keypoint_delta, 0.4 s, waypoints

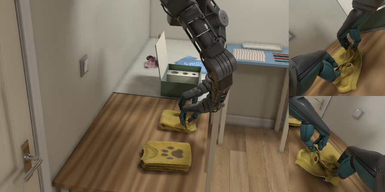R 240 917 1707, -20 98 -4, -96 -20 -18, 1, tips 15 42 122, 16 59 125, 4 58 125, -13 54 121. L 235 921 1596, -17 98 12, 82 20 -54, 0, tips 20 -47 121, 21 -61 127, 4 -56 124, -12 -52 122. Base. Camera 965, 1 44 90, 100 -2 0

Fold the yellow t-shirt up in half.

R494500502496499500505501502t505531483i503480492m501490495r500500500 L496500501t500474485i499527488m501510495r500500500
